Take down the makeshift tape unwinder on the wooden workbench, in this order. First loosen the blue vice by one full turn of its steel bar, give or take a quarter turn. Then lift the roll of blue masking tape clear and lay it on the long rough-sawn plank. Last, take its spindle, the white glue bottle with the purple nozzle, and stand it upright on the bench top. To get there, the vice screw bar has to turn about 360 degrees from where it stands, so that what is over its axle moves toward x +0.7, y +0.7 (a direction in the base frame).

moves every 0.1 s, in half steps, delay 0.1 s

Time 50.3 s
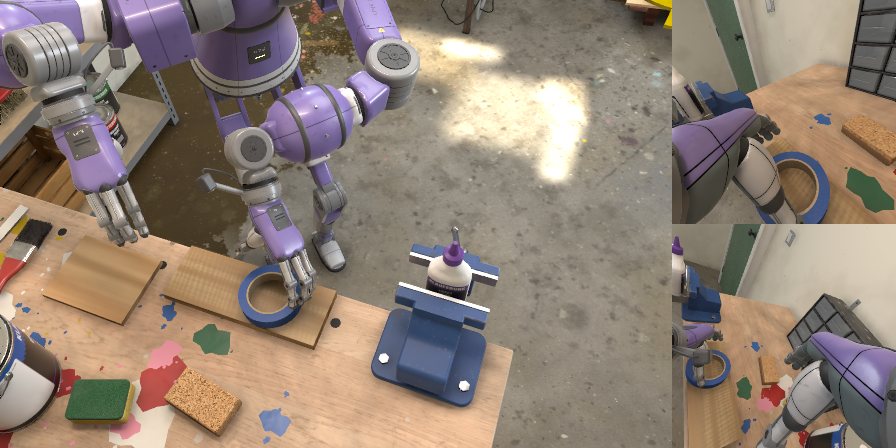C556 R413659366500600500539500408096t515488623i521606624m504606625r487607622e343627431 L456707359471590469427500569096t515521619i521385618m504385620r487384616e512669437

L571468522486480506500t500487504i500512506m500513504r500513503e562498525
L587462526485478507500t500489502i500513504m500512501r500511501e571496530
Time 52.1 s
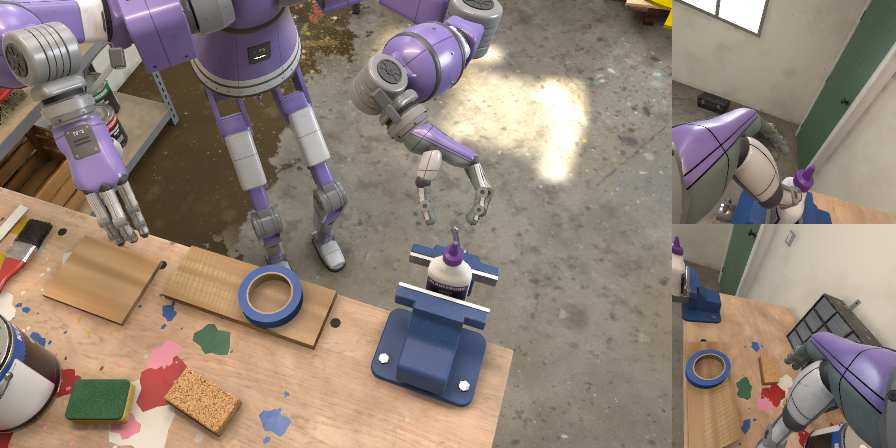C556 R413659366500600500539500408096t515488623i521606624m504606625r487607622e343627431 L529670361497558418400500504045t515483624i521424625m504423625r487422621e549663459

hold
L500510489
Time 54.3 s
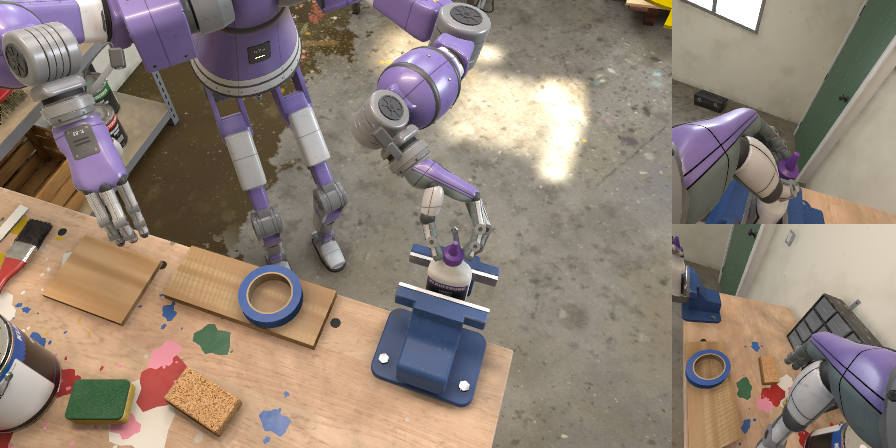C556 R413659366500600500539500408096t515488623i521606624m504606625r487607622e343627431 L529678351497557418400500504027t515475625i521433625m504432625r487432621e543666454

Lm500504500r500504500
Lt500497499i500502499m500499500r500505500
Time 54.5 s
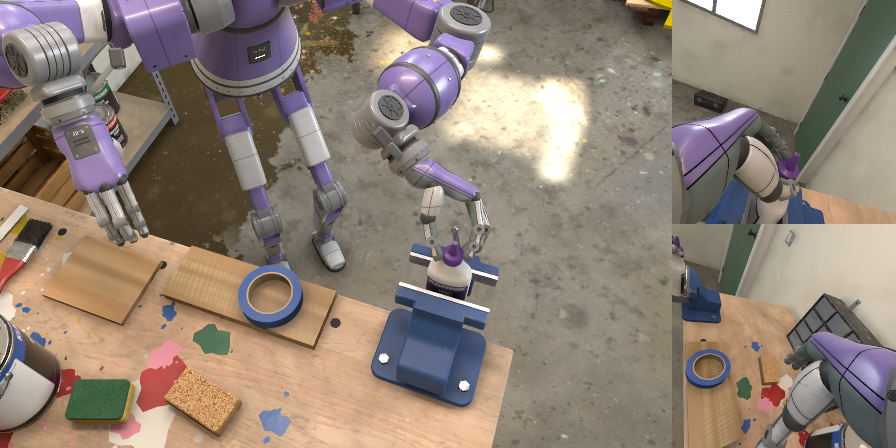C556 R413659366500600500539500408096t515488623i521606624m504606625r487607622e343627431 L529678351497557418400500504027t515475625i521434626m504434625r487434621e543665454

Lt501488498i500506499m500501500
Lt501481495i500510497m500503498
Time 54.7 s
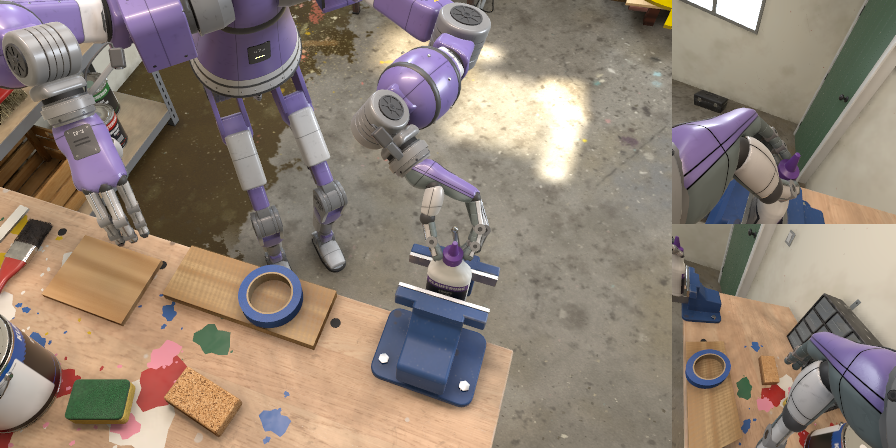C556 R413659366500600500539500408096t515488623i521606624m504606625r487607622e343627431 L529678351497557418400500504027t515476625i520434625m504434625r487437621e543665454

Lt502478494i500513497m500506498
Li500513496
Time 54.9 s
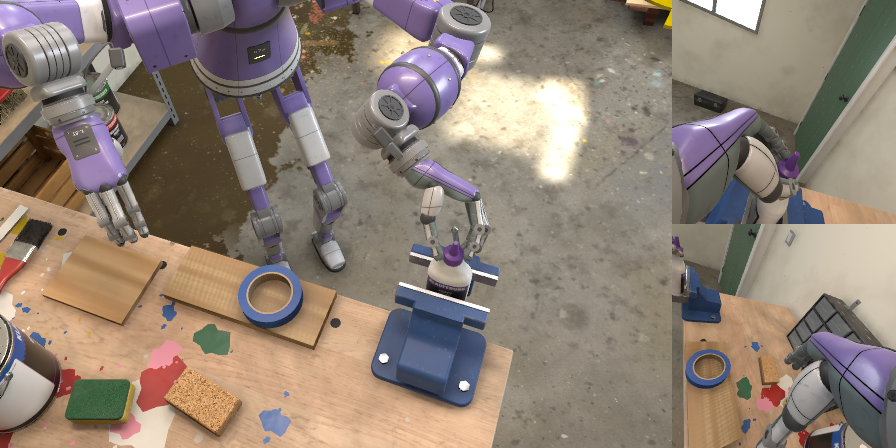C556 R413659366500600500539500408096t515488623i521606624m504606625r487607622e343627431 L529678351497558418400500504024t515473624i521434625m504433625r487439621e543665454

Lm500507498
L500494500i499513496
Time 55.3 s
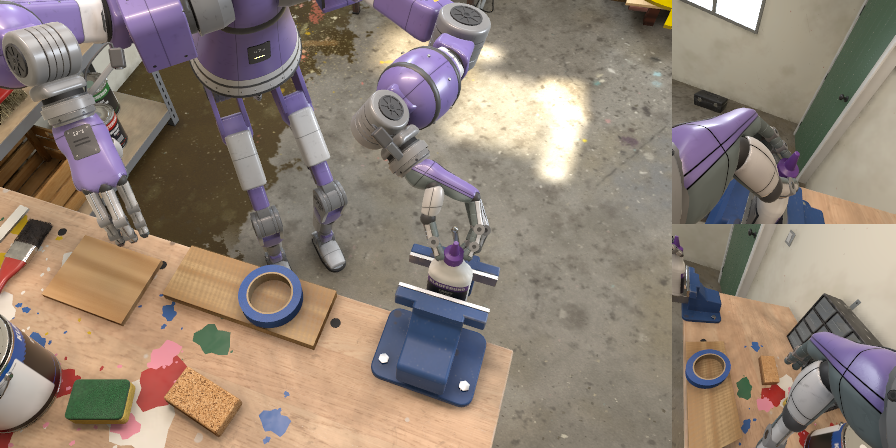C556 R413659366500600500539500408096t515488623i521606624m504606625r487607622e343627431 L529678351497558418400500504023t515473624i521435625m504434625r487439621e543665454

L500458500
L499444501e497468494
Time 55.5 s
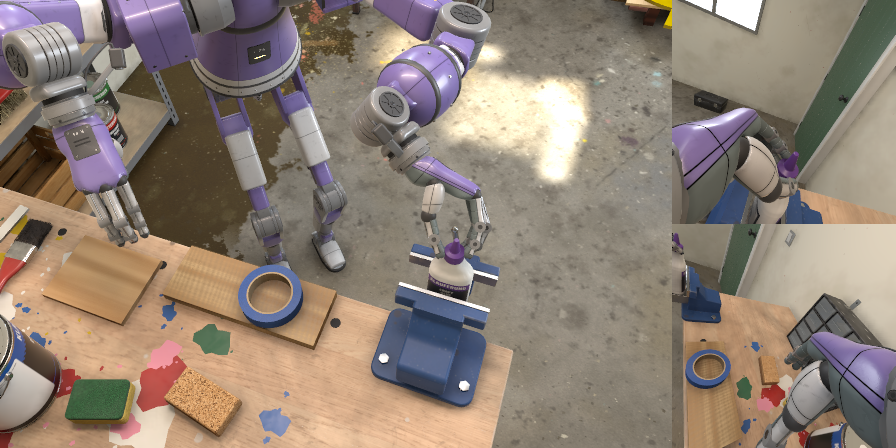C556 R413659366500600500539500408096t515488623i521606624m504606625r487607622e343627431 L529675350497558418400500504023t514473624i521434625m504434625r487439621e543664453

L499428501e496460493
L497424500e493458493
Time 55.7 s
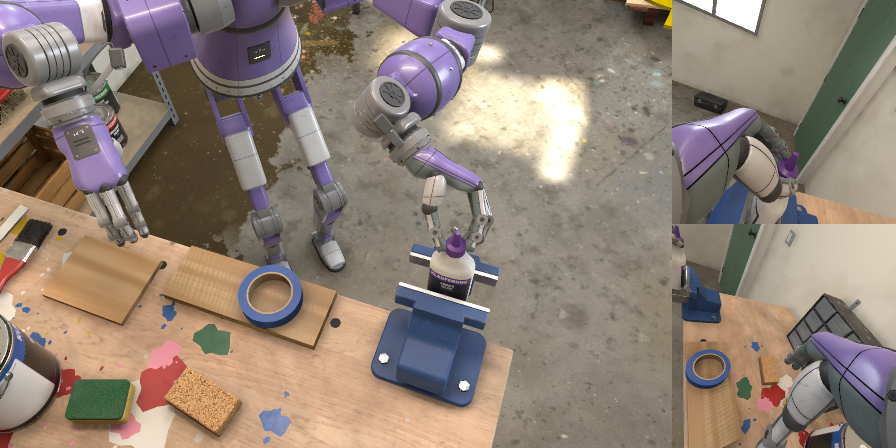C556 R413659366500600500539500408096t515488623i521606624m504606625r487607622e343627431 L529670350497558418400500504023t514473624i521435625m504434625r487439621e542661453

L493424496500502500500e489462492
L476446482500508500500e479468482
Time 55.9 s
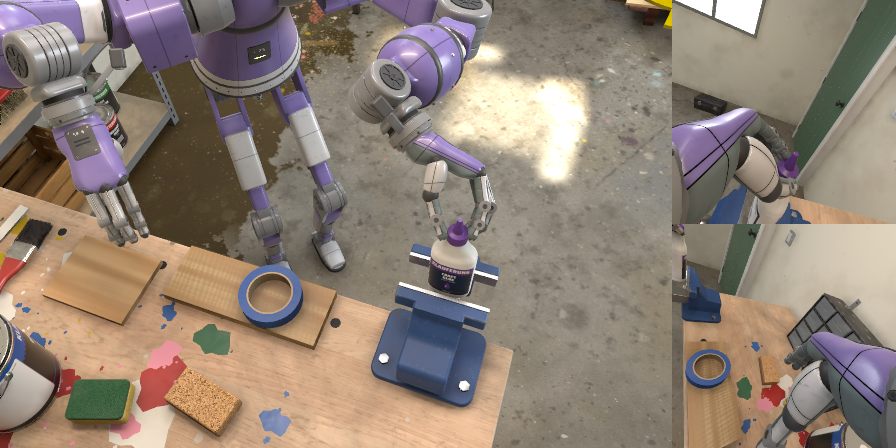C556 R413659366500600500539500408096t515488623i521606624m504606625r487607622e343627431 L529662350497558418400500504023t514473624i521435625m504434625r487439621e542657452

L450476462500514500500e467484476
L425500446499522499500t504480494r500502499e456496468
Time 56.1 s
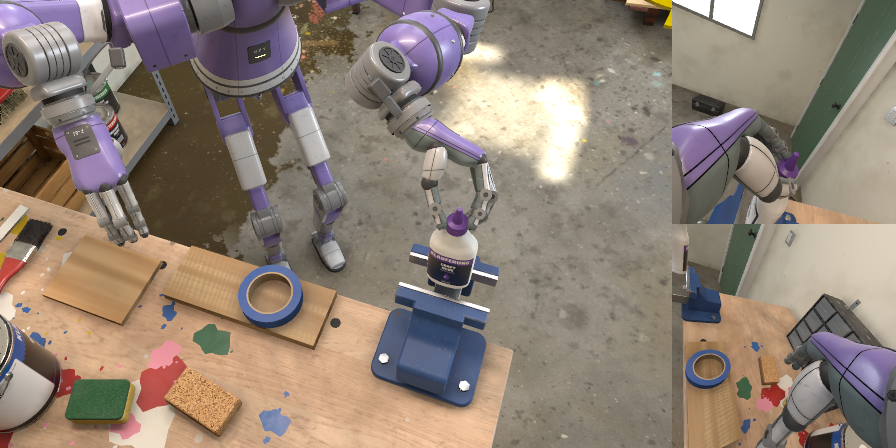C556 R413659366500600500539500408096t515488623i521606624m504606625r487607622e343627431 L527656349495558419400500506023t514473624i521435625m504434625r487439621e540654451

L415510439499526499500e450500465
L413524437500528500500e444508462
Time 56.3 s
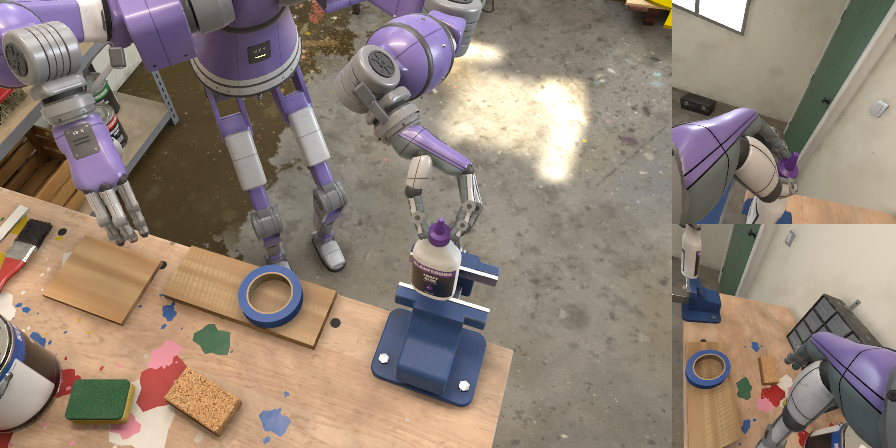C556 R413659366500600500539500408096t515488623i521606624m504606625r487607622e343627431 L520655343489558419401500513023t514473624i521435625m504434625r487440621e535653447

L417528439499526501500e445510468
L417538439499528501500e443516472
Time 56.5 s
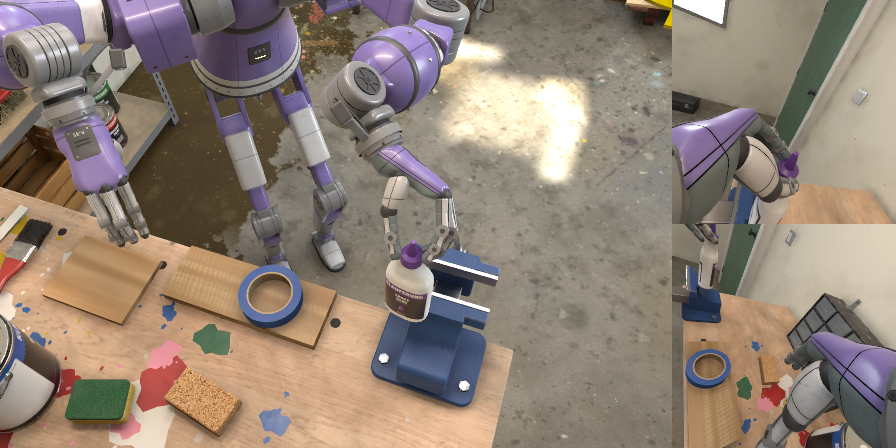C556 R413659366500600500539500408096t515488623i521606624m504606625r487607622e343628431 L510658337481558421403500523023t515473624i521434625m504434625r487441620e530653443

L419550440500528500500e439518471
L422556443499528499500e439520474
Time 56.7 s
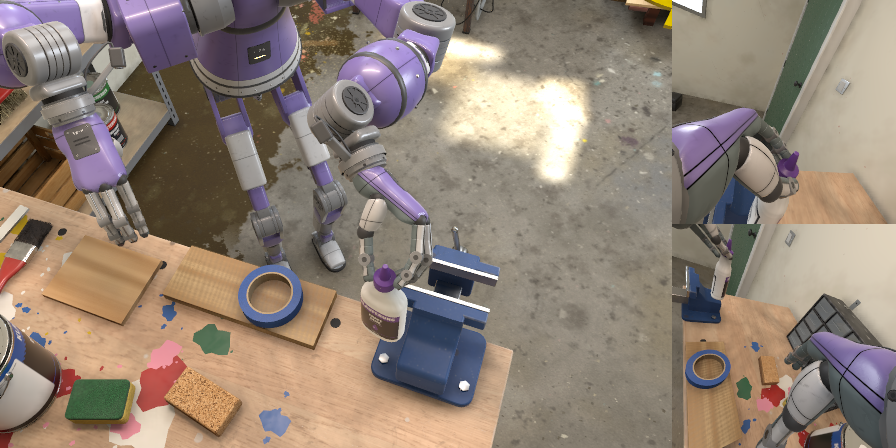C556 R413659366500600500539500408096t515488623i521606624m504606625r487607622e343627431 L501661331473558423405500532023t515473624i521434625m504434625r487441620e523655440

L426562447499526499500e438516478
L436566454499522501500e440506481
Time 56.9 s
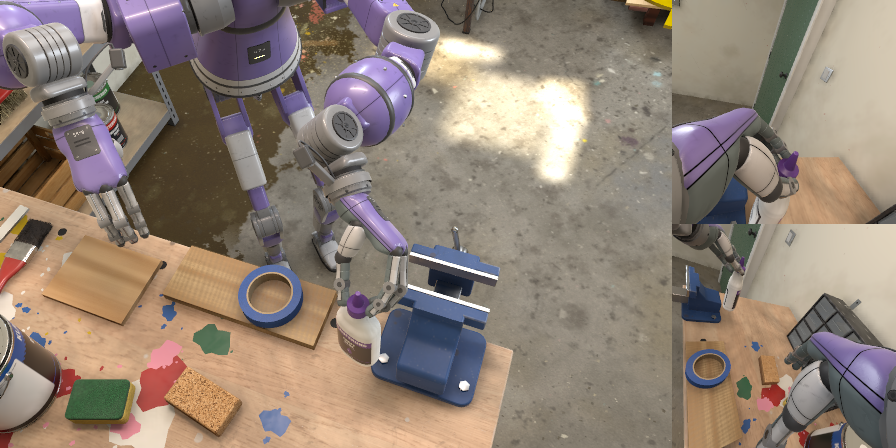C556 R413659366500600500539500408096t515488623i521606624m504606625r487607622e343627431 L493667324466558426409500542023t515473624i521434625m504434625r487441620e517657437

L454572467499516501500e453510488
L477568480500510500500e470520493
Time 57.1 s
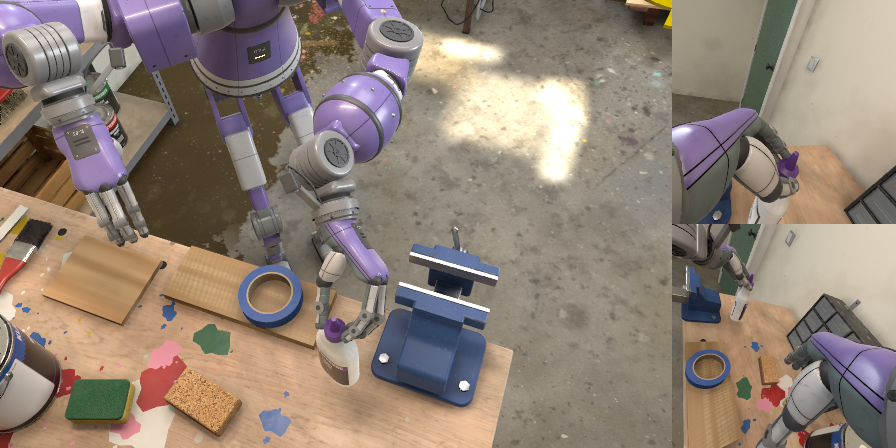C556 R413659366500600500539500408096t515488623i521606624m504606625r487607622e343627431 L485674319460558429413500549023t515473624i521434625m504434625r487441620e510657435

L493556493500504500500e486524494
L499540499
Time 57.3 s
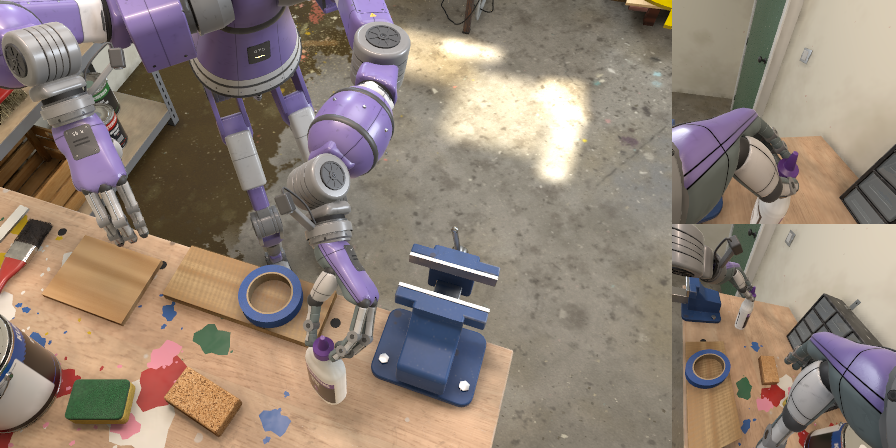C556 R413659366500600500539500408096t515488623i521606624m504606625r487607622e343627431 L482681317457558430415500553023t515473624i521434625m504434625r487441620e506659435

hold
hold
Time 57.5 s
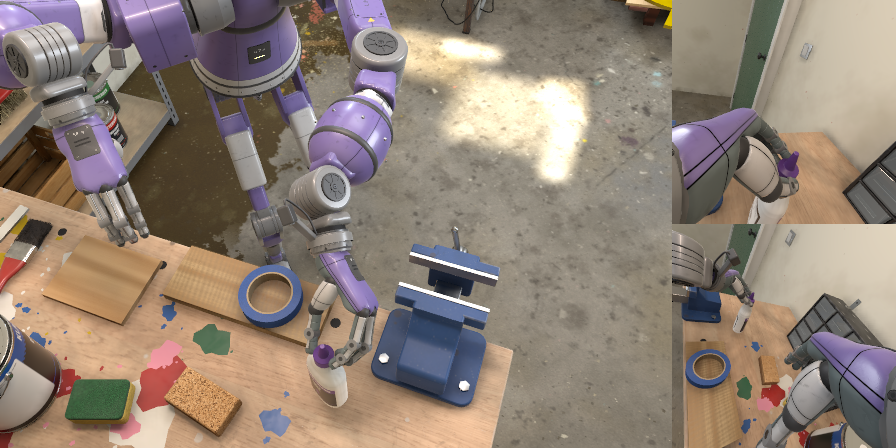C556 R413659366500600500539500408096t515488623i521606624m504606625r487607622e343627431 L482686317457558431415500553023t515473624i521434625m504434625r487441620e506662435

hold
L501512501
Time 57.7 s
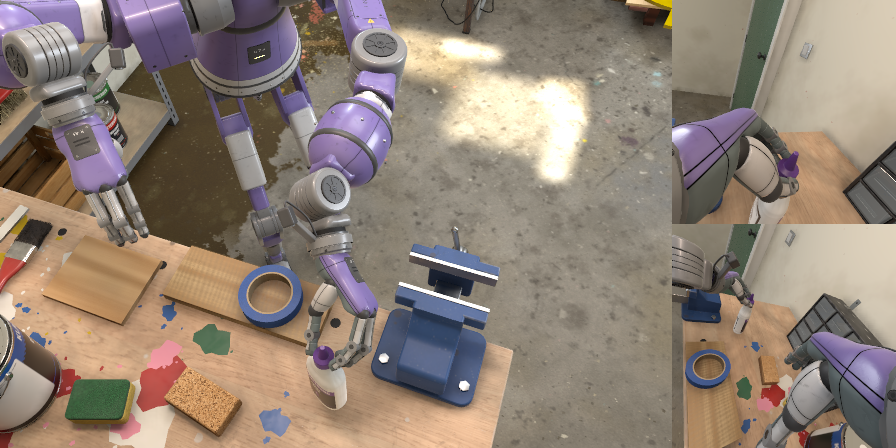C556 R413659366500600500539500408096t515488623i521606624m504606625r487607622e343627431 L482686317457557431415500553023t515473624i521434625m504434625r487441620e506662435

L501526501
L500530500
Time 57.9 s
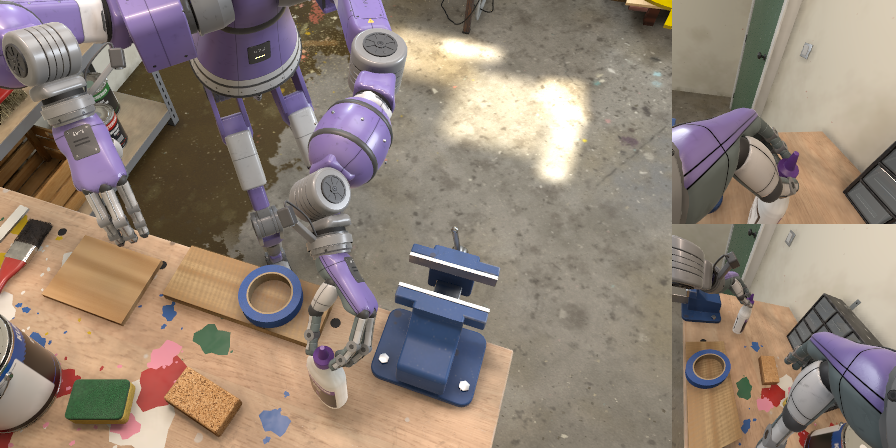C556 R413659366500600500539500408096t515488623i521606624m504606625r487607622e343627431 L482687317457557431415500553023t515473624i521434625m504434625r487441620e506662435

L500522500t502481494i499514496
L499516501
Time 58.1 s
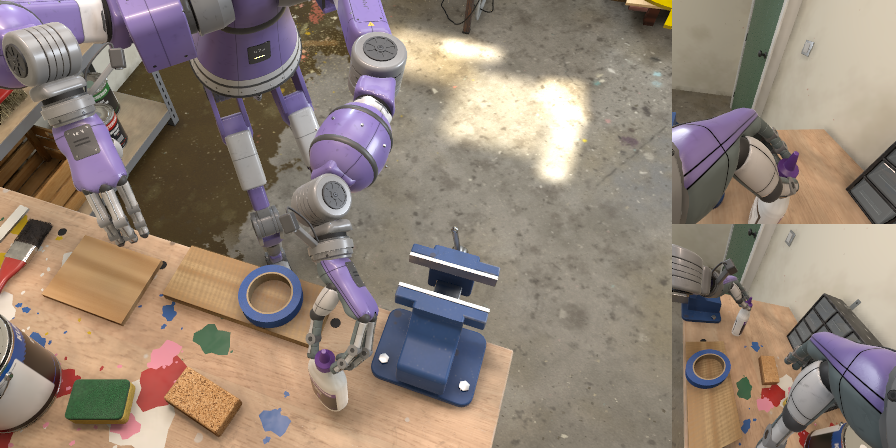C556 R413659366500600500539500408096t515488623i521606624m504606625r487607622e343627431 L482690317457558431415500553023t515473624i521434625m504434625r487441620e506664435

L500514500
L500506500
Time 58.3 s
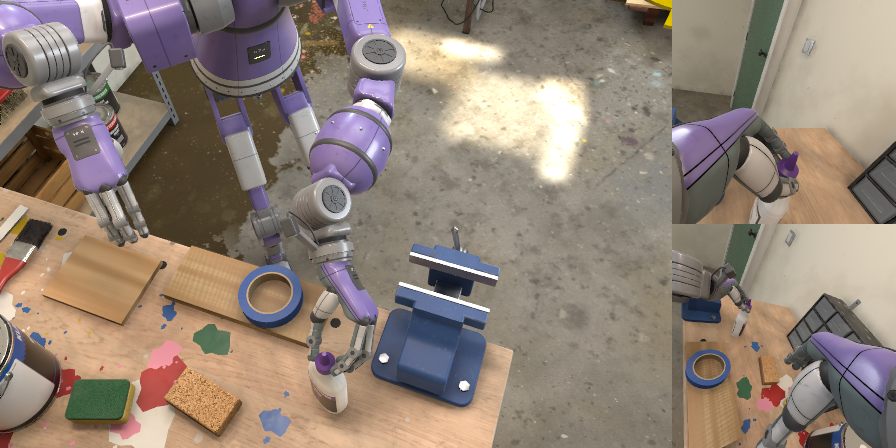C556 R413659366500600500539500408096t515488623i521606624m504606625r487607622e343627431 L482692317457558431415500553023t515473624i520434626m504434625r487441620e505665435

hold
hold
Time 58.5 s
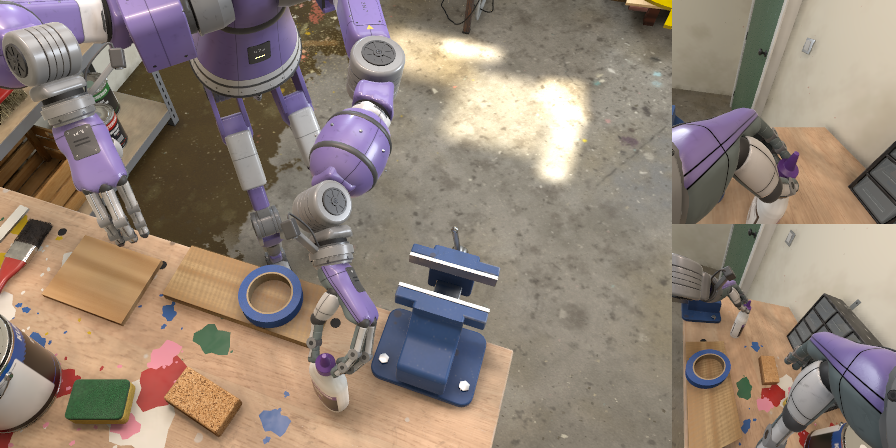C556 R413659366500600500539500408096t515488623i521606624m504606625r487607622e343627431 L482693317457557431415500553023t515473624i520435626m504434625r487441620e505666435

hold
Lt501490498i500507498m500503499
Lt499500500i500501500m500501500
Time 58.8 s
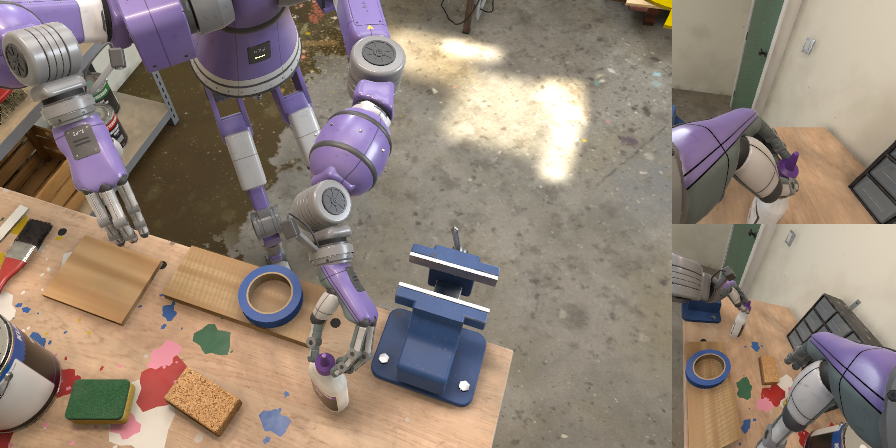C556 R413659366500600500539500408096t515488623i521606624m504606625r487607622e343627431 L482693317457557431415500553023t515473624i520435626m504434625r487441620e505666435

Lt500501500i500499500m500499500r500499500
Lt500501500i500498500m500498500r500498500
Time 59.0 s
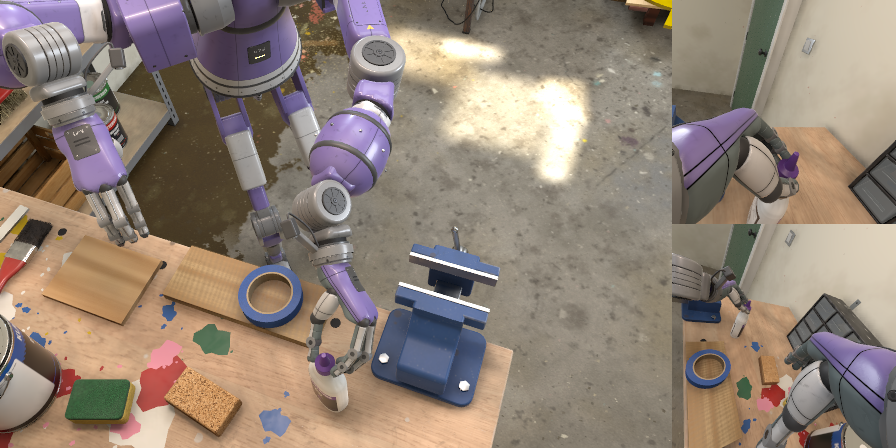C556 R413659366500600500539500408096t515488623i521606624m504606625r487607622e343627431 L482693317457557431415500553025t515474625i520434626m504434625r487441620e505666435

Lt500501500i500497500m500497500r500497500
Lt500502500i500497500m500497500r500496500
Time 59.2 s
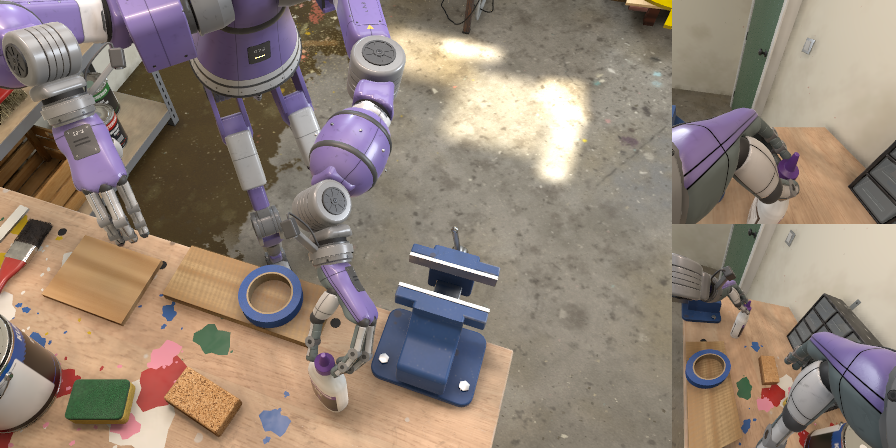C556 R413659366500600500539500408096t515488623i521606624m504606625r487607622e343627431 L482693317457557431415500553027t515475625i520433626m504433625r487440620e505666435

Lt500508500i500492500m500492500r500486501
Lt501513499i500489500m500489500r500486501
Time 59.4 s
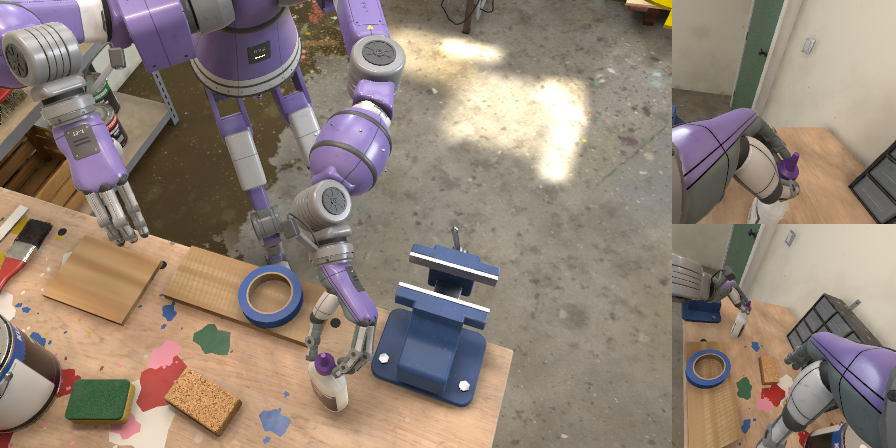C556 R413659366500600500539500408096t515488623i521606624m504606625r487607622e343627431 L482693317457557431415500553030t515476625i520431626m504431625r487438620e505666435

Li501491500r500488501
Lt500505500r500492500
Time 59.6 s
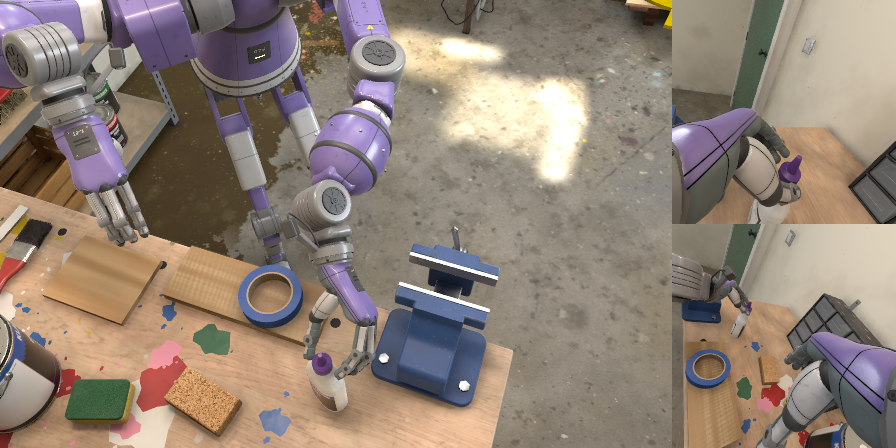C556 R413659366500600500539500408096t515488623i521606624m504606625r487607622e343627431 L482693317457557431415500553042t515482625i520425626m504425625r487428621e505666435

Lt500499500r500495500
hold
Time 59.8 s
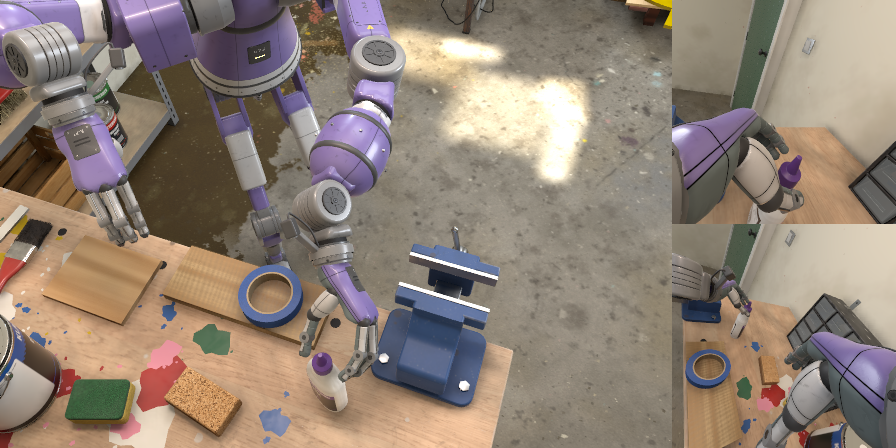C556 R413659366500600500539500408096t515488623i521606624m504606625r487607622e343627431 L482693317457557431415500553052t515488624i521421626m503421625r487423621e505666435

L503494506
L509484514
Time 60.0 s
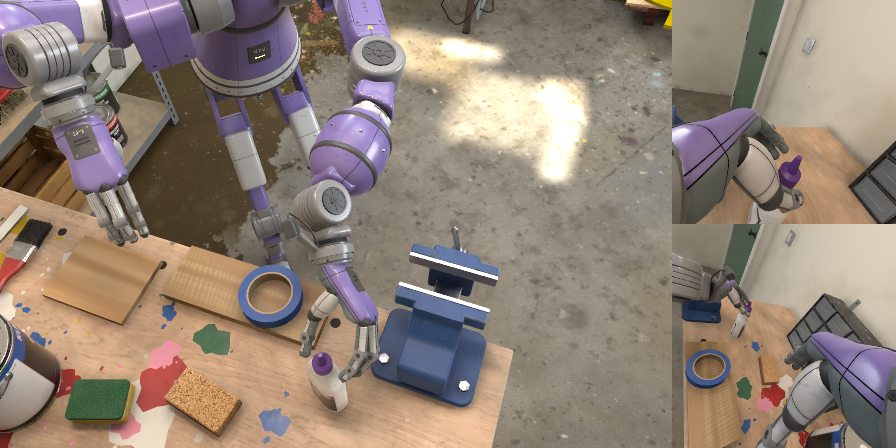C556 R413659366500600500539500408096t515488623i521606624m504606625r487607622e343627431 L482693317457558431415500553051t515487624i521421626m503420625r487421621e505666435

L516470524
L519462532
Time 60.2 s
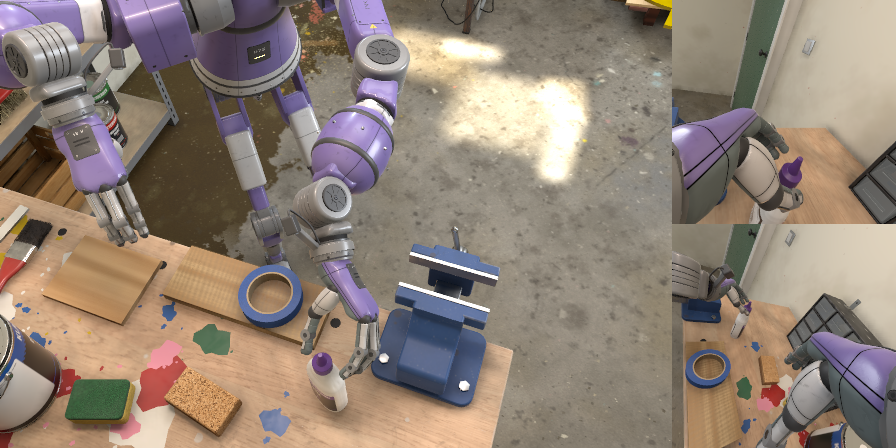C556 R413659366500600500539500408096t515488623i521606624m504606625r487607622e343627431 L483692318457558431415500553051t515486624i521421626m503420625r487420621e508665435

L519454538e562476519
L516448541e560472522
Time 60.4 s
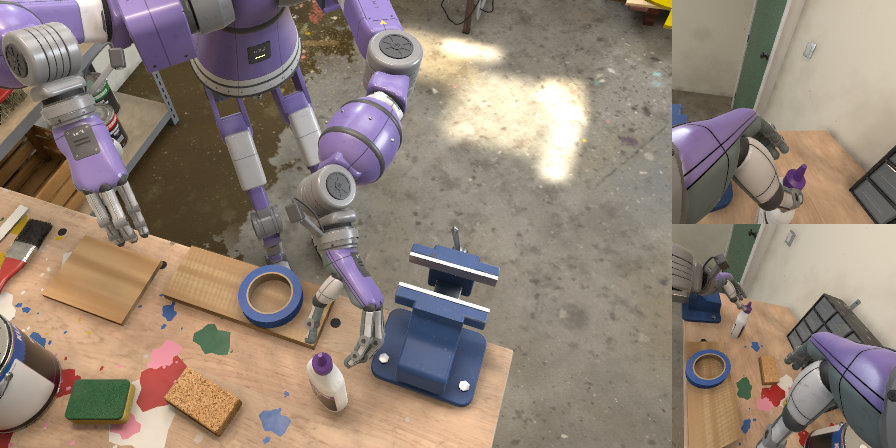C556 R413659366500600500539500408096t515488623i521606624m504606625r487607622e343627431 L485688321457557430415500553050t515486624i521421626m503420625r487420621e514664437

L512438545e554470522
L508428549e551466525
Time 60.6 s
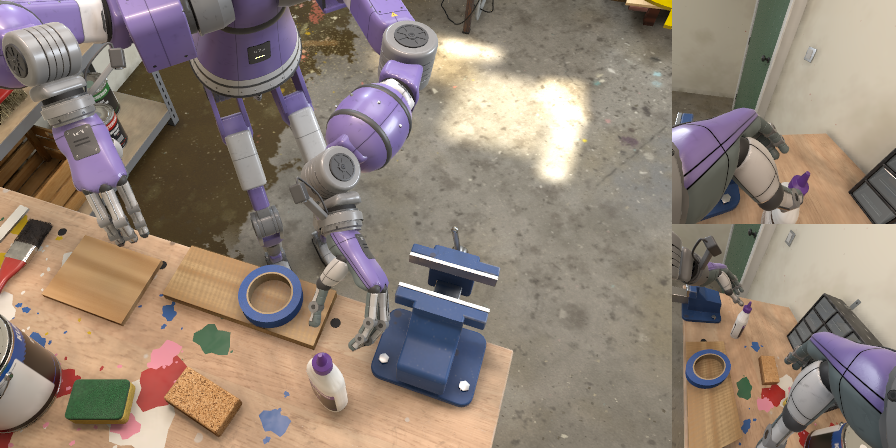C556 R413659366500600500539500408096t515488623i521606624m504606625r487607622e343627431 L486682326457557430415500553050t515486624i521421626m503420625r487420621e520661439

L505424552e543462519
L502428549e537462522
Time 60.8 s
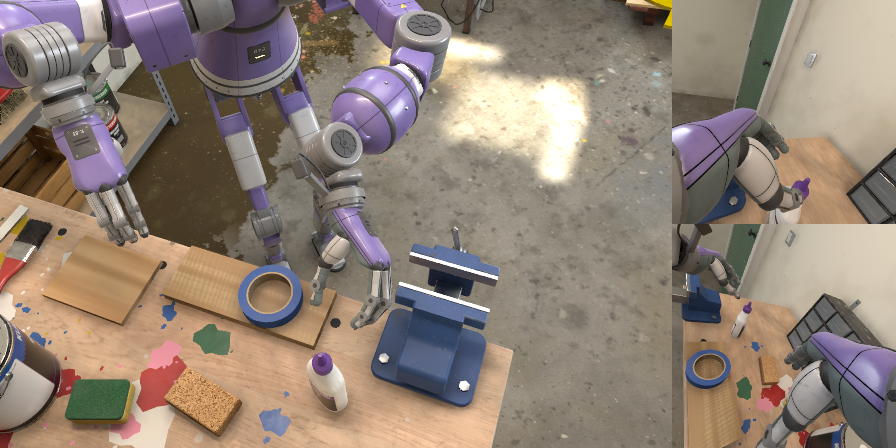C556 R413659366500600500539500408096t515488623i521606624m504606625r487607622e343627431 L487675331457557430415500553050t515486624i521421626m503420625r487420621e526658441

L500442540
L502456527
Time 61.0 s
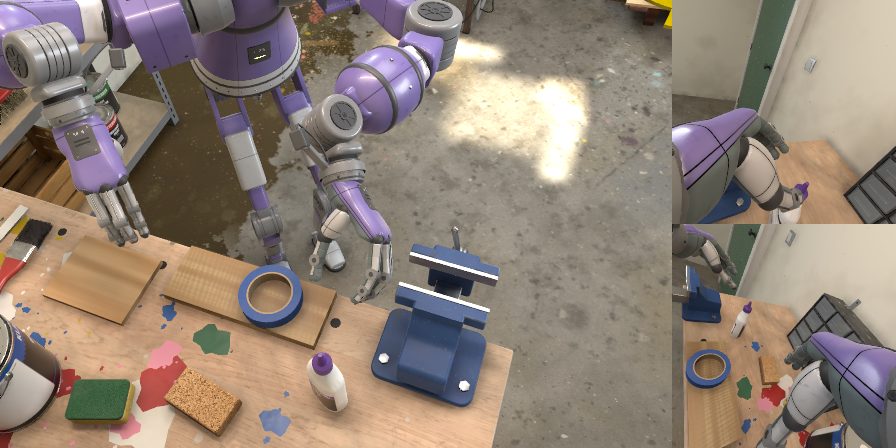C556 R413659366500600500539500408096t515488623i521606624m504606625r487607622e343627431 L488668336457557430415500553050t515486624i521421626m503420625r487420621e530654443

L502478516
hold
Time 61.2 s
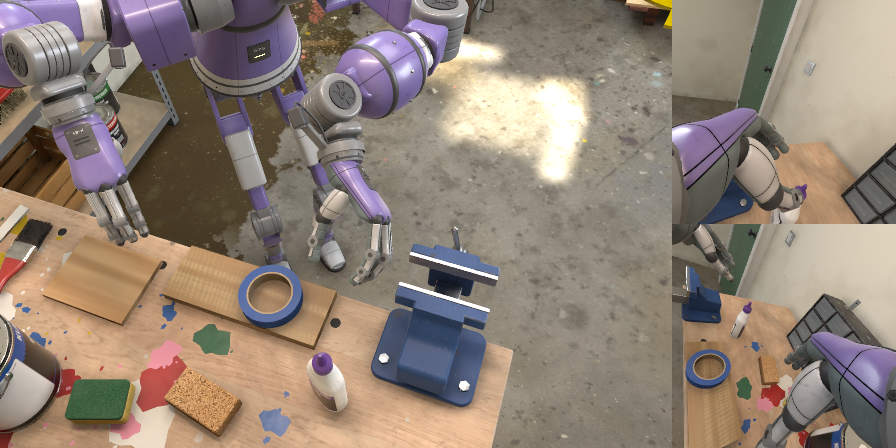C556 R413659366500600500539500408096t515488623i521606624m504606625r487607622e343627431 L488663339457557430415500553050t515486624i521421626m504420625r487420621e531652445

L500498503
hold
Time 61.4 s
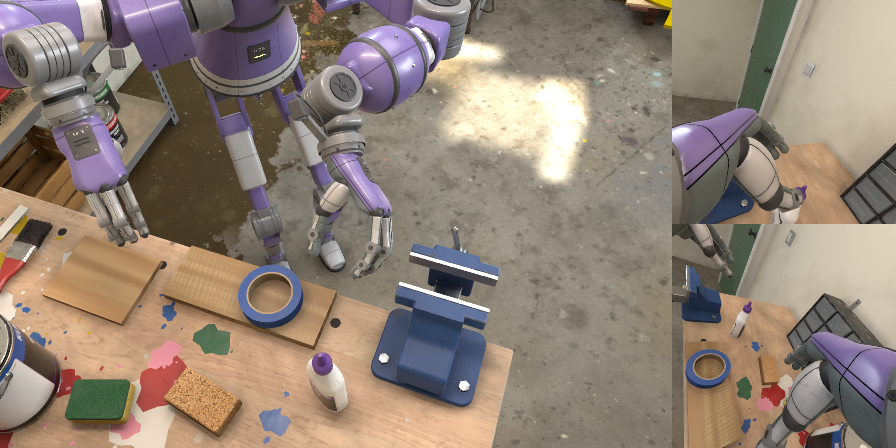C556 R413659366500600500539500408096t515488623i521606624m504606625r487607622e343627431 L488661340457557430415500553050t515486624i521421626m504420625r487420621e532651445

hold
hold
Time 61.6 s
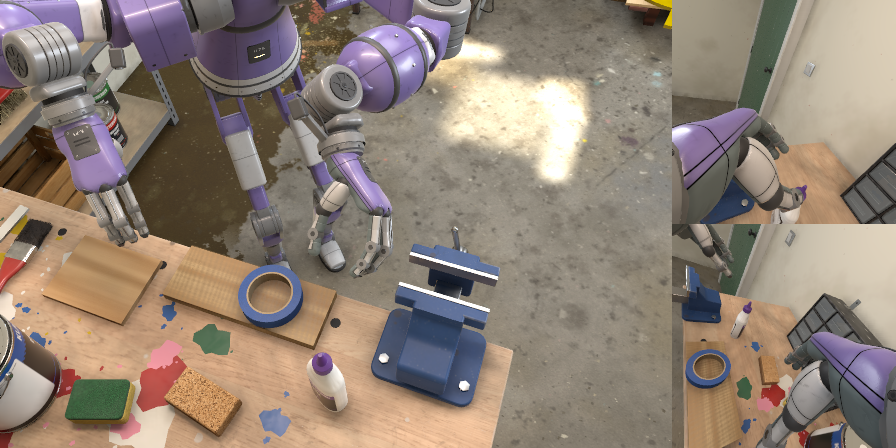C556 R413659366500600500539500408096t515488623i521606624m504606625r487607622e343627431 L488661340457557431415500553050t515486624i521421626m504420625r487420621e532651445

hold
hold
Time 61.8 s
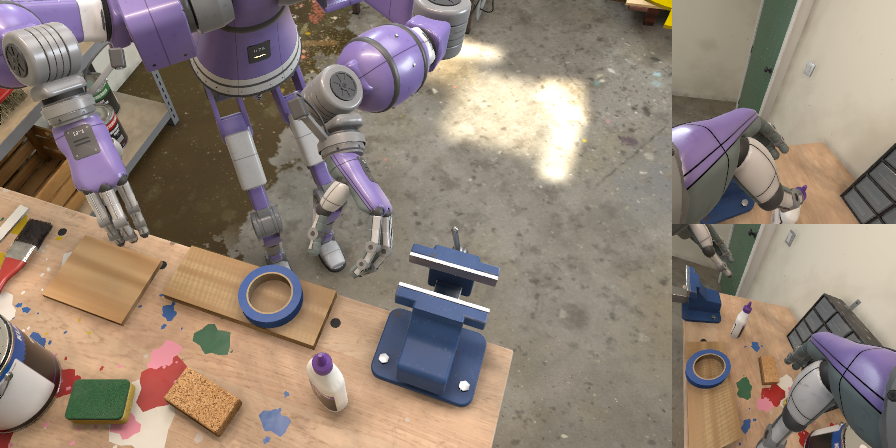C556 R413659366500600500539500408096t515488623i521606624m504606625r487607622e343627431 L488661340457557431415500553050t515486624i521421626m504420625r487420621e532651445

hold
hold
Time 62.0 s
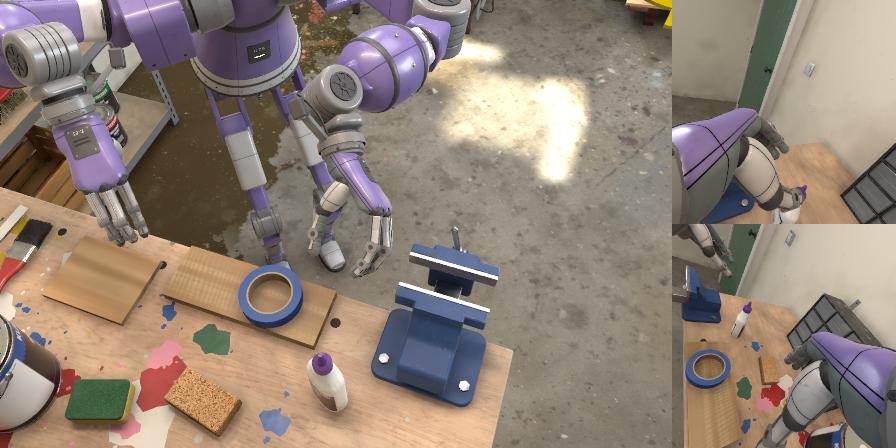C556 R413659366500600500539500408096t515488623i521606624m504606625r487607622e343627431 L488661340457557431415500553050t515486624i521421626m504420625r487420621e532651445

hold
hold
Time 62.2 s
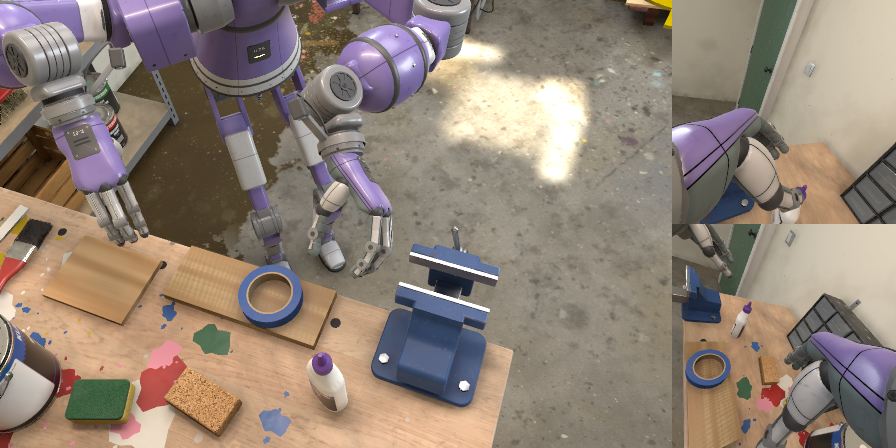C556 R413659366500600500539500408096t515488623i521606624m504606625r487607622e343627431 L488661340457557431415500553050t515486624i521421626m504420625r487420621e532651445

done
